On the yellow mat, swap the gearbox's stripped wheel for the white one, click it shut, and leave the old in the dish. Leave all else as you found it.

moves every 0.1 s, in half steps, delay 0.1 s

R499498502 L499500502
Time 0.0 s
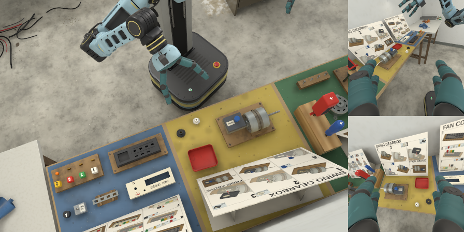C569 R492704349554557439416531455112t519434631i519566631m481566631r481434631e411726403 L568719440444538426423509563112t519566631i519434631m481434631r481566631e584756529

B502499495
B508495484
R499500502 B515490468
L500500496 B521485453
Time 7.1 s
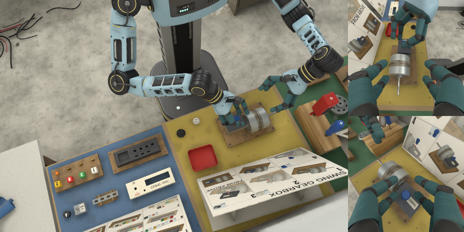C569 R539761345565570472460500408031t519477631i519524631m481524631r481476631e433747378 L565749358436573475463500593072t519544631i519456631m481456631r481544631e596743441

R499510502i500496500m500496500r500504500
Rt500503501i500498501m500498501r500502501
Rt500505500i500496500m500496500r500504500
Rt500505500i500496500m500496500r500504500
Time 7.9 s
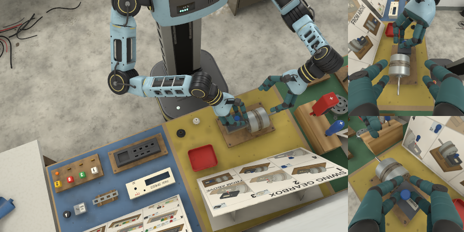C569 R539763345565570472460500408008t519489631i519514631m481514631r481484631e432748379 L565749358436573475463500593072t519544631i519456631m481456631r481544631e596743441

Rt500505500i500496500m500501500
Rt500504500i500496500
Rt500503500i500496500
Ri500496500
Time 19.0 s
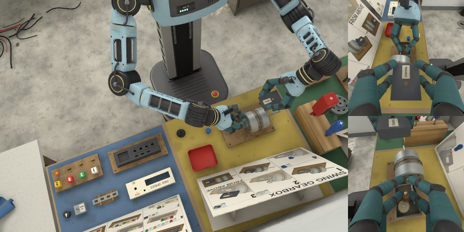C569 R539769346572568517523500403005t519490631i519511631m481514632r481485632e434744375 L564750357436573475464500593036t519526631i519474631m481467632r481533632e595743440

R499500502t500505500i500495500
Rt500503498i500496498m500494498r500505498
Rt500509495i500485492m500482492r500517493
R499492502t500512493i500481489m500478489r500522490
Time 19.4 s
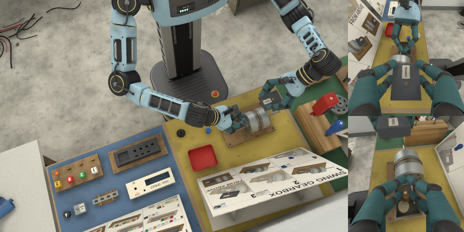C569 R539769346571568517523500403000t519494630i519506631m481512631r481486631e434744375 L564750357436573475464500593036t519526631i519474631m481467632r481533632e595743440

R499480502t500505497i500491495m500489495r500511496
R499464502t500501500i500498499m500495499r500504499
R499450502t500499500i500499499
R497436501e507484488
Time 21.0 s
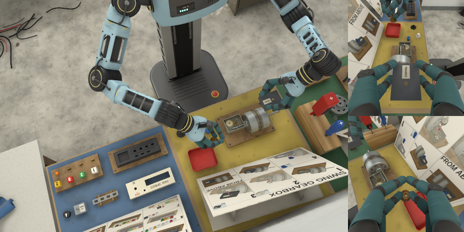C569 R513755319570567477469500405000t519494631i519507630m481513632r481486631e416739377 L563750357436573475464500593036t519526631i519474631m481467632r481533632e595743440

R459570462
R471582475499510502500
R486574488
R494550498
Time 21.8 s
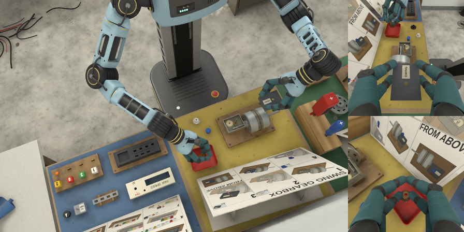C569 R507771313567568470459500409000t519494631i519507630m481513632r481486631e413742381 L563750357436573475464500593036t519526631i519474631m481467632r481533632e595743440

hold
R498514499
R496530494
R498542495
R497542497
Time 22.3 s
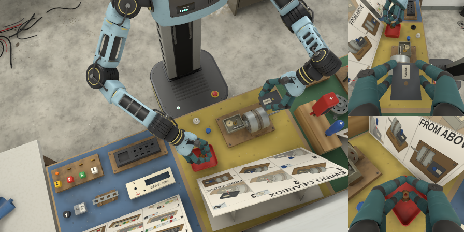C569 R507775312567568470459500409000t519494631i519507630m481513632r481486631e414743381 L563750357436573475464500593036t519526631i519474631m481467632r481533632e595743440

R499536502t500498500i500501500m500498498r500502499
R498526504t500491500i500508500m500503499r500497499
Rt500487501i500512501m500507500r500494500
R499506502i500511501m500507500r500494500
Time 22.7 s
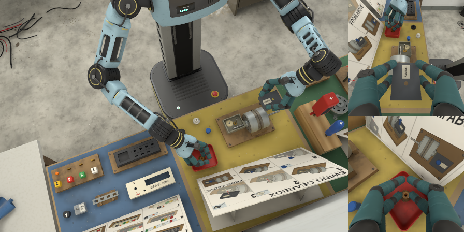C569 R506780312567568470459500409015t519484631i519515631m481517631r481483631e414745382 L563750357436573475464500593036t519526631i519474631m481467632r481533632e595743440

Rt500494500
Rr500498500
Rm500501500
hold
R499488502
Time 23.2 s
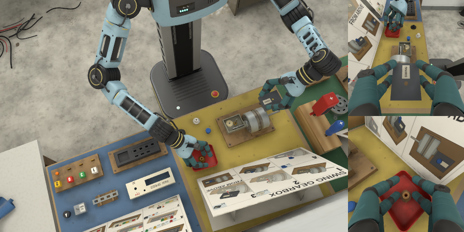C569 R506781312567568470459500409023t519480631i519520631m481520631r481480631e415745382 L563750357436573475464500593036t519526631i519474631m481467632r481533632e595743440

R499472502
R499450508
R499428519500498500500
R496426542500490500500t500497500i500503500m500503500r500497500
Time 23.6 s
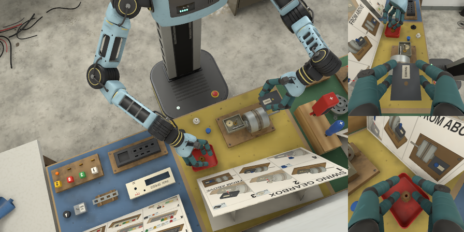C569 R506774313567568470459500409023t519480631i519520631m481520631r481480631e413743381 L563750357436573475464500593036t519526631i519474631m481467632r481533632e595743440

R494444569500478500500
R490468593501468503500e460490518
R488486609501462503500
R487496618503458503500
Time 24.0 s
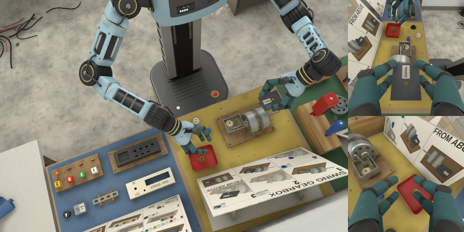C569 R505766326570569480473499404029t519477631i519522631m481523631r481477631e406740384 L563750357436573475464500593036t519526631i519474631m481467632r481533632e595743440

R488500620503458503500
R490504615503460503500
R491508602502466501500
R492518577502474501500
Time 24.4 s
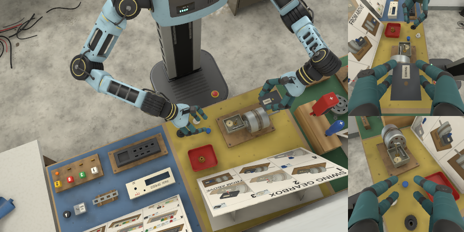C569 R503767346571570496495499400029t519477631i519523631m481523631r481477631e399737388 L563750357436573475464500593036t519526631i519474631m481467632r481533632e595743440

R496528548
R497528524
R498518510
hold
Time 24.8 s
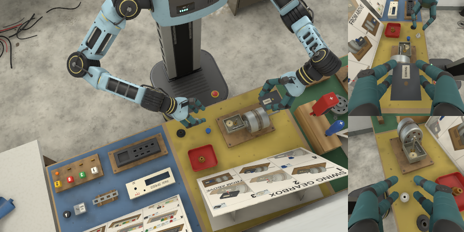C569 R502771351571570501502500400029t519477631i519523631m481523631r481477631e397738390 L563750357436573475464500593036t519526631i519474631m481467632r481533632e595743440

hold
hold
R500516504i500498500m500498500r500501500
R500532506t500504499i500493498m500493498r500506498
R500544506t500501500i500499500m500499500r500501500
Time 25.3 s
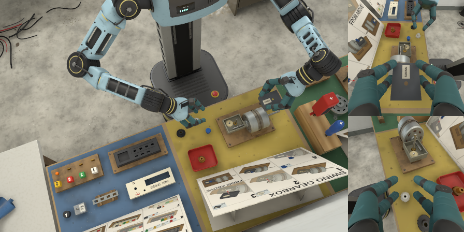C569 R502773352571570501502500400028t519477631i519522631m481522631r481477631e397738390 L563750357436573475464500593036t519526631i519474631m481467632r481533632e595743440

R498544504t500505499i500492498m500493498r500507498
R499536502t500503501i500496501m500497501r500503501
R499528502t500504501m500496501
Rt500503501i500497501m500497501r500502501
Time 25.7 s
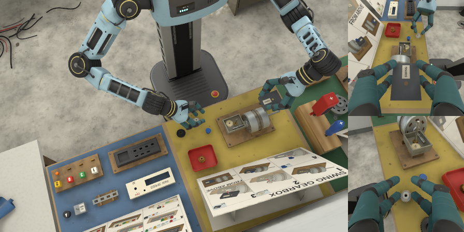C569 R502780352571570501502500400017t519482631i519516631m481517631r481482630e397740392 L563750357436573475464500593036t519526631i519474631m481467632r481533632e595743440

Rt500505500i500495500m500495500r500504500
Rt500506500i500494500m500495500r500505500
Rt500506500i500494500m500495500
Rt500506500i500495500m500500499r500499500
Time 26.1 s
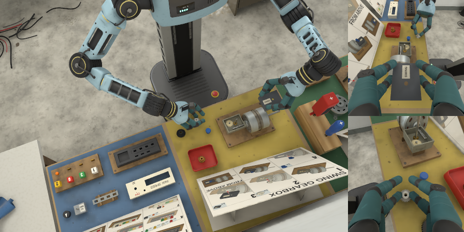C569 R502781352571570501502500400007t519488631i519511631m481513632r481485631e397740392 L563750357436573475464500593036t519526631i519474631m481467632r481533632e595743440

Rt500506500i500494500
Rt500505499i500496499m500497499r500503499
Rt500510495i500485492m500481493r500518493
Rt500510493i500483489m500479491r500521491
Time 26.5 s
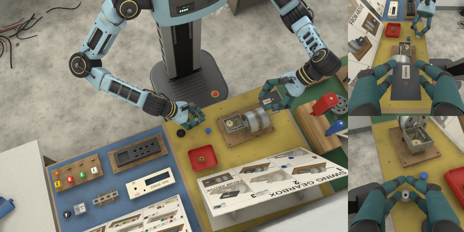C569 R502781352571570501502500400000t519493631i519506632m481513631r481485631e397740392 L563750357436573475464500593036t519526631i519474631m481467632r481533632e595743440

R499492502t500503498i500493496m500491497r500510497
R499482502t500499500i500498499m500496499r500505499
R499468502i500499499
R501458503m500495498r500506498
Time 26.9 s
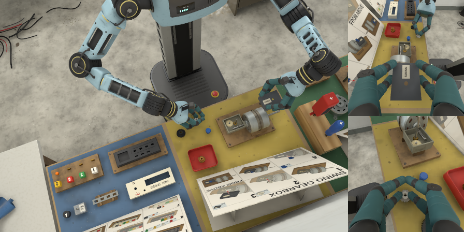C569 R502780352571570501502500400000t519493630i519506630m481511631r481485632e397740392 L563750357436573475464500593036t519526631i519474631m481467632r481533632e595743440

R501440503t500501499
R499420502
R504400500
R513386499i500497499
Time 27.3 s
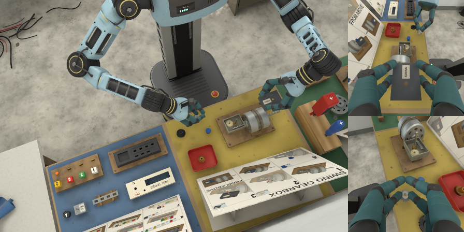C569 R502769352571570501502500400000t519492630i519506630m481511631r481485632e396736389 L563750357436573475464500593036t519526631i519474631m481467632r481533632e595743440

R538392496500494500500
R567408490500488500500t500502500
R595438485500482500500i500497499
R612466481500480500500
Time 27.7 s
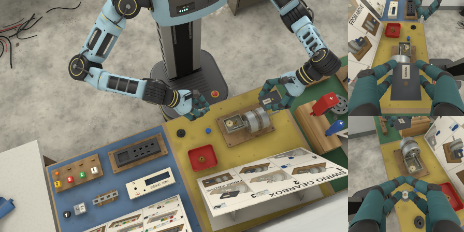C569 R509752351571570504506500400000t519492630i519506630m481511631r481485632e407736380 L563750357436573475464500593036t519526631i519474631m481467632r481533632e595743440

R620484482501480498500
R622494483501480498500
R607504485498484499500
R587516488498486499500
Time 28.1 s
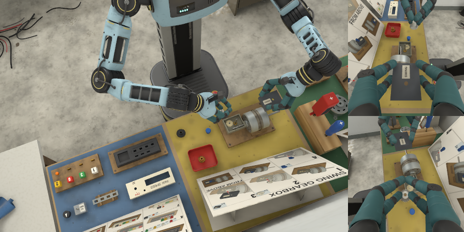C569 R529749348570570514518501402000t519493631i519506630m481511631r481485632e429737371 L564750357436573475464500593036t519526631i519474631m481467632r481533632e595743440

R557528493
R529536497
R509532499
hold
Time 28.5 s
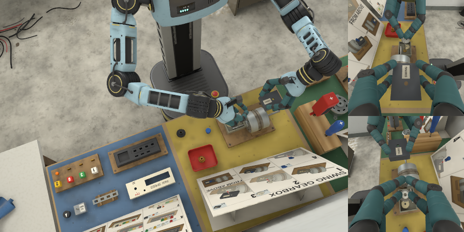C569 R539753346569570517523501403000t519493631i519506630m481511631r481485632e436738371 L564750357436573475464500593036t519526631i519474631m481467632r481533632e595743440

hold
hold
hold
hold
hold
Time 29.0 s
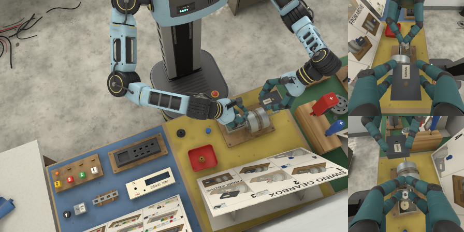C569 R539755346570570516523500403000t519493631i519506630m481511631r481485632e435738371 L564750357436573475464500593036t519526631i519474631m481467632r481533632e595743440

R497500501
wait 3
R497504501
R498508499
R498514499
R497516501
R499520502
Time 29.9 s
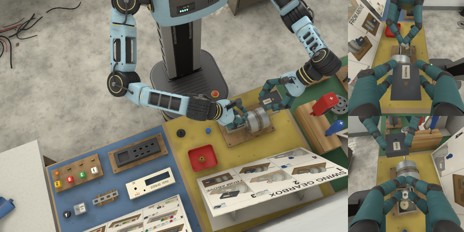C569 R539757346569570516523500403000t519493631i519506630m481511631r481485632e435739371 L564750357436573475464500593036t519526631i519474631m481467632r481533632e595743440

R499524502e505514509
R499532502
R499540502
R497540501
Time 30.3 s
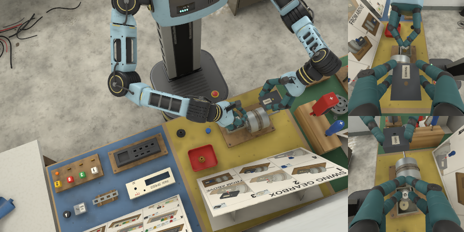C569 R539762346570570516523500403000t519493631i519506630m481511631r481485632e435741373 L564750357436573475464500593036t519526631i519474631m481467632r481533632e595743440

R497536501
R497528501
R499522502
hold
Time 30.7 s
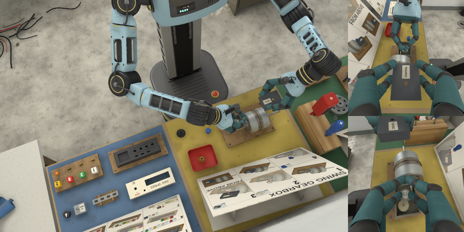C569 R539768346570570516523500403000t519493631i519506630m481511631r481485632e435743374 L564750357436573475464500593036t519526631i519474631m481467632r481533632e595743440

R499506502
hold
hold
hold
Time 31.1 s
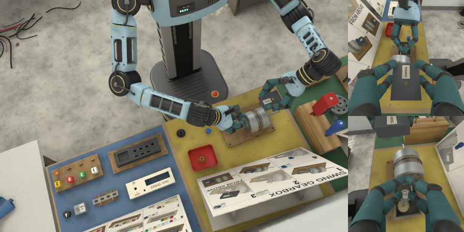C569 R539769346569570516523500403000t519493631i519506630m481512631r481485631e435743374 L564750357436573475464500593036t519526631i519474631m481467632r481533632e595743440

hold
R499498502t500498500i500501500m500498499r500503499
Rt500493500i500508500m500503499r500499499
Rt500489501i500512501m500507500r500496500
Ri500511501m500507500r500496500
R497496501
R497480501t500498500
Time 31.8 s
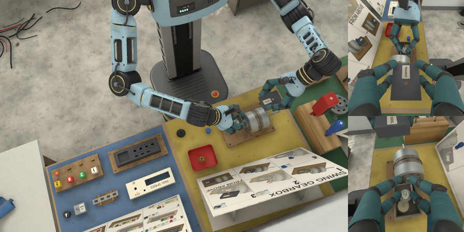C569 R539769346569570516523500403018t519482631i519517631m481518631r481482631e435743374 L564750357436573475464500593036t519526631i519474631m481467632r481533632e595743440

R497460501m500501500
R495434502i500501500
R488420502500502500500
R471432497500512500500
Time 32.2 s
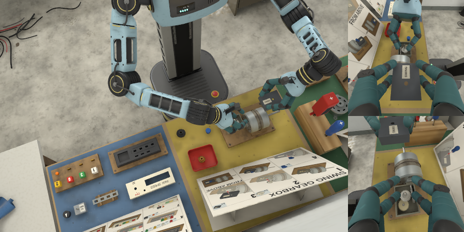C569 R539762346570570516522500403021t519481631i519519631m481519631r481481631e434740372 L564750357436573475464500593036t519526631i519474631m481467632r481533632e595743440

R451458493500526500500t500495500i500505500m500504500r500496500 L496498500
R433484490500536500500 L481500494
R425498489500542500500 L460500486
R424506491500542500500e424508532 L431502474
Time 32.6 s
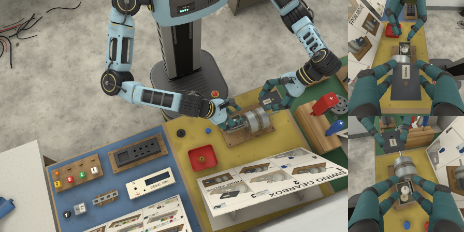C569 R529755344571570503504500400030t519477631i519523631m481523631r481477631e424739374 L561750356436573475464500593036t519526631i519474631m481467632r481533632e594743439

R427512490500542500500 L407502464
R433524490500538500500 L390504457
R439540490500532500500 L386504456e443500449
R455564493500520500500 L397508460e443500453
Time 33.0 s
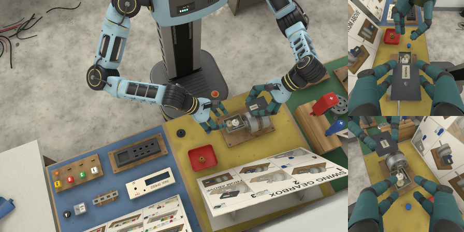C569 R518758341570570488483500402031t519476631i519524631m481523631r481477631e411740380 L547751350436573476464499593036t519526631i519474631m481467632r481533632e587743432

R473582498 L414516467
R488580502 L446526478
R497562503 L473532491
R498534504 L494526500
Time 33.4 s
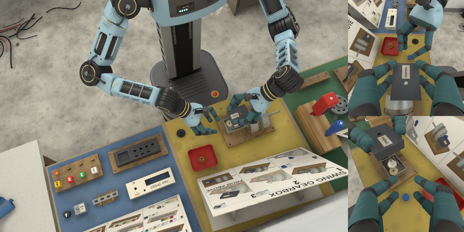C569 R513770340569570483477500403031t519476631i519524631m481523631r481477631e408743385 L533754344436573476464499593036t519526631i519474631m481467632r481533632e581744427

R501514503
hold
hold
hold
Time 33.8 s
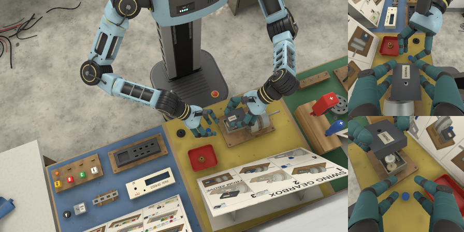C569 R513773340569570483477500403031t519476631i519524631m481523631r481477631e408743385 L533757344436573475464500593036t519526631i519474631m481467632r481533632e581745428

hold
hold
hold
R503498503
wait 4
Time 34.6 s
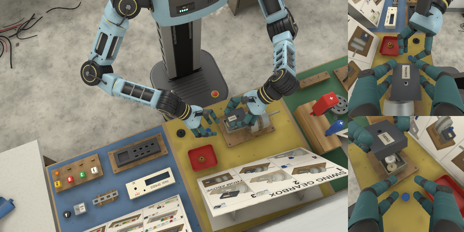C569 R514773340569570483477500403031t519476631i519524631m481523631r481477631e408743385 L533757344436573475464500593036t519526631i519474631m481467632r481533632e581745428

R498516504t500502500i500498500m500499500r500501500 L499512502
R498532504 L497524501
R498544504 L497536501
R499542502 L499540502
R499536502 L501540503
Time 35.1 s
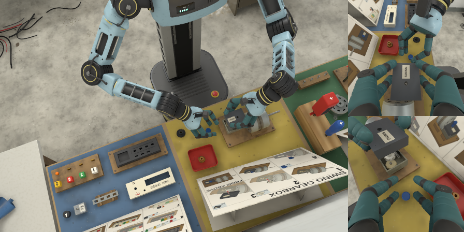C569 R514779340569570483477500403028t519478631i519522631m481522631r481478631e408745386 L532761344436573476464500593036t519526631i519474631m481467632r481533632e580746429

R499526502t500506500i500494500m500495500r500506500 L501538503
R499516502 L501530503
R499508502t500506500i500494500m500495500r500506500 L501524503
Rt500506500i500494500m500495500r500506500 L501520503
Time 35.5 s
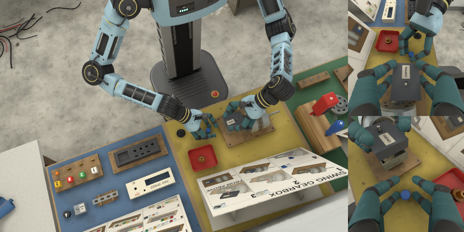C569 R513783340569570483477500403018t519483631i519517631m481519631r481482631e408746387 L533767344436573476464500593036t519526631i519474631m481467632r481533632e580748431

Rt500506500i500494500m500495500r500506500 L501518503
Rt500506500i500494500m500495500r500506500 L501516503
Rt500506500i500494500m500500499r500501500 L501516503
Rt500506500i500494500m500500499r500501499 L501518503
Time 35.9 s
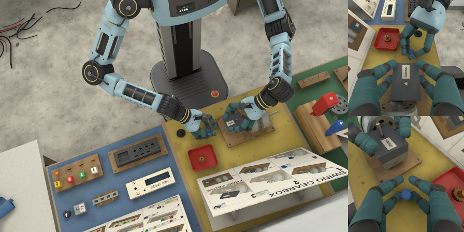C569 R513783340569570483477500403005t519490631i519511631m481516632r481486632e408746387 L533769344436573475464500593036t519526631i519474631m481467632r481532632e580748431

Rt500505500i500494500
Rt500503498i500495497m500494498r500508497
Rt500510494i500484491m500481493r500521491
Rt500505497i500492495m500489497r500513496
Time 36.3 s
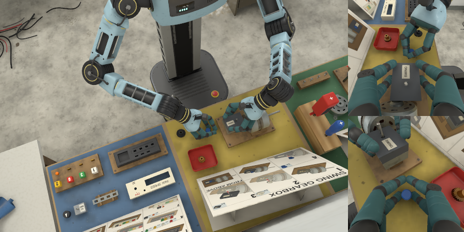C569 R513783341569570483477500403000t519494631i519507631m481516631r481487631e409746387 L533770344436573475464500593036t519526631i519474631m481467632r481532632e580748431

Rt500501499i500497499m500494499r500506498
Ri500498499
Rt500501499m500494498
R503500499t500501499
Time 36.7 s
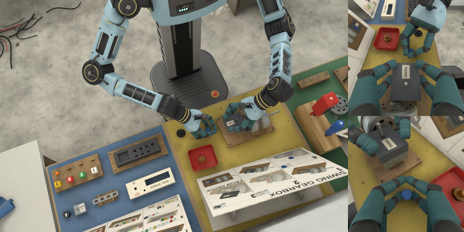C569 R513783341569570483477500403000t519494630i519507631m481516632r481488631e409746387 L533770344436573475464500593036t519526631i519474631m481467632r481532632e580748431

hold
hold
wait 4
Rt500503500 L499510502t500495500i500505500m500515497r500485497
L499506502t500508500i500492500m500506498r500494498
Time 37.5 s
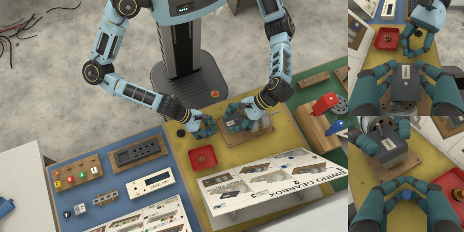C569 R513784340569570483477500403000t519493630i519507630m481516631r481488631e409746387 L533770344436573475464500593034t519525631i519475631m481467632r481533632e580748431

L499502502t500521500i500479500m500493499r500507499e493504497
Rt500502499 L499500502t500524500i500476500m500488499r500513499
L501496503m500485500r500515500
R499498502
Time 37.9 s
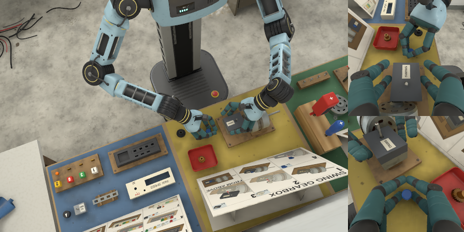C569 R514784340569570483477500403000t519494631i519507631m481516631r481488631e409746387 L533770344436573476464500593076t519547631i519455631m481457631r481543631e579749431

R499488502 Lm500494500r500506500
R499476502 L499494502i500498500
R501464503 L499480502
R501454503 L499458502
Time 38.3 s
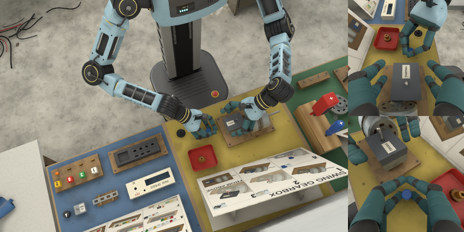C569 R513780340569570483477500403000t519494631i519507631m481516631r481488631e408745386 L533769344436573475464500593082t519549631i519451631m481451631r481549631e579748431

R501434503 L501432503
R501414503 L507416505
R507394503 L534412516
R519388506500502500500 L565420531e535478504
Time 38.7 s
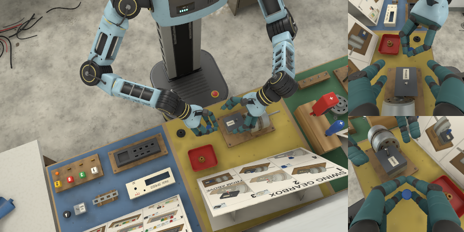C569 R514767340569570483476500403000t519494631i519507631m481516631r481488631e408741383 L534756344436573475464500593082t519549631i519451631m481451631r481549631e582744429

R547398513500508500500 L595438543e544484518
R575418518500514500500 L610452547e548488530
R599450521500520500500 L618462550e553486534
R609476523500522500500 L620466551e556480538
